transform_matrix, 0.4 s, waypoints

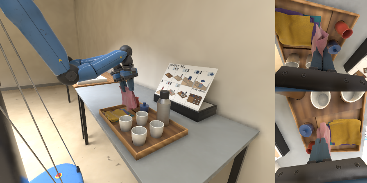R 567 -170 1007, 17 0 -99, -99 -1 -17, 2. L 566 -82 974, 19 -24 -95, 98 4 19, 6. Base. Camera 172 -850 1233, 52 80 -30, 84 -54 2
right matrix: 0.007 -0.985 0.171 0.567 -1.000 -0.008 -0.003 -0.170 0.004 -0.171 -0.985 1.007; gripper: 0.002
left matrix: 0.003 0.982 0.191 0.566 0.970 0.044 -0.239 -0.082 -0.243 0.186 -0.952 0.974; gripper: 0.006
base: 0.000 0.000 0.000

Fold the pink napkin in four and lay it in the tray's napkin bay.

right matrix: 0.007 -0.985 0.170 0.567 -1.000 -0.008 -0.005 -0.170 0.006 -0.170 -0.985 1.007; gripper: 0.001
left matrix: 0.002 0.982 0.191 0.566 0.970 0.044 -0.240 -0.082 -0.244 0.186 -0.952 0.974
